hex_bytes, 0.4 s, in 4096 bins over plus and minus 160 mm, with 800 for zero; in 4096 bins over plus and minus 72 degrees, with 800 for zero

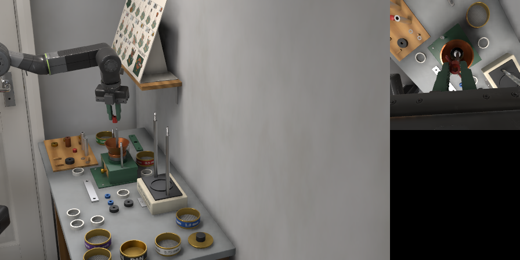R -277 745 1734, 3 99 17, 99 0 -15, 18. Base. Camera 989, 1 42 91, 100 -2 0

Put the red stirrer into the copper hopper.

7E283D82380A8007F7FFF800800800
